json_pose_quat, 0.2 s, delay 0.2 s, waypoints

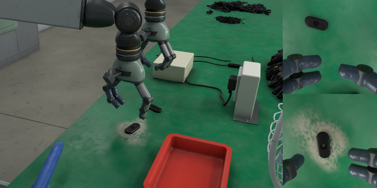R 631 94 61, 1 4 -100, -96 27 0, 58, tips 0 -44 144, 12 30 132, -12 31 132. L 641 284 110, 4 -2 -100, -96 26 -4, 20, tips 0 19 129, 12 -18 131, -12 -18 131. Camera 891 -609 475, -27 85 -44, 95 32 4
{"right": {"position": [0.631, 0.094, 0.061], "rotation": [0.018, -0.603, 0.798, 0.013], "gripper": 0.058, "thumb": [0.000, -0.044, 0.144], "index": [0.012, 0.030, 0.132], "middle": [-0.012, 0.031, 0.132]}, "left": {"position": [0.641, 0.284, 0.110], "rotation": [0.011, -0.607, 0.795, -0.019], "gripper": 0.020, "thumb": [0.000, 0.019, 0.129], "index": [0.012, -0.018, 0.131], "middle": [-0.012, -0.018, 0.131]}}

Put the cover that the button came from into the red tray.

{"right": {"position": [0.639, 0.093, 0.047], "rotation": [0.001, -0.609, 0.793, -0.002], "gripper": 0.047, "thumb": [0.000, -0.033, 0.132], "index": [0.012, 0.028, 0.131], "middle": [-0.012, 0.028, 0.131]}, "left": {"position": [0.628, 0.299, 0.129], "rotation": [0.011, -0.607, 0.795, -0.018], "thumb": [0.000, 0.020, 0.130], "middle": [-0.012, -0.018, 0.130]}}
